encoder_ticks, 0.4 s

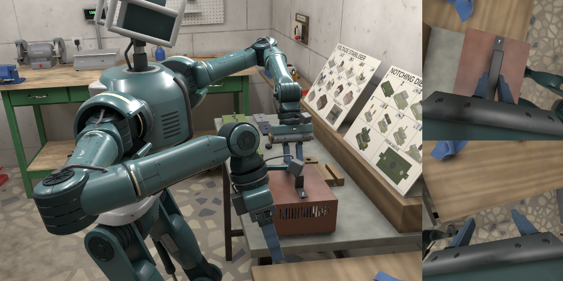R joints 94 75 -84 119 -102 89 23, 443 -354 1053, 33 -10 -94, 31 -93 21, 80. L joints 108 38 -110 113 -82 54 3, 439 61 1010, 14 -35 -92, -93 -37 0, 21. Torso joints 420. Base. Camera 534 -976 1524, -28 88 -38, 96 29 -4
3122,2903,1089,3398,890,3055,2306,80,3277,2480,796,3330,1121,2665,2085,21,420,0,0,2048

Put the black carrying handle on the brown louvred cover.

3122,2903,1089,3398,890,3055,2306,80,3265,2478,788,3330,1104,2654,2090,12,420,0,0,2048
